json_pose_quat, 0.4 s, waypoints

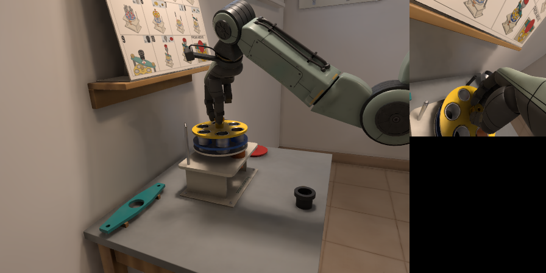R 588 -275 208, 0 0 -100, 32 -95 0, 15, tips 18 39 148, 30 68 147, 8 78 150, -14 51 67. Camera 500 439 397, 16 -93 -32, -99 -15 -6
{"arm": {"position": [0.588, -0.275, 0.208], "rotation": [0.000, -0.987, -0.160, -0.002], "gripper": 0.015, "thumb": [0.018, 0.039, 0.148], "index": [0.030, 0.068, 0.147], "middle": [0.008, 0.078, 0.150], "ring": [-0.014, 0.051, 0.067]}}

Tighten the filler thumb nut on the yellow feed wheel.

{"arm": {"position": [0.586, -0.277, 0.208], "rotation": [-0.003, -0.998, 0.058, 0.000], "gripper": 0.000, "thumb": [0.023, 0.069, 0.136], "index": [0.029, 0.061, 0.145], "middle": [0.007, 0.057, 0.141], "ring": [-0.013, 0.051, 0.068]}}
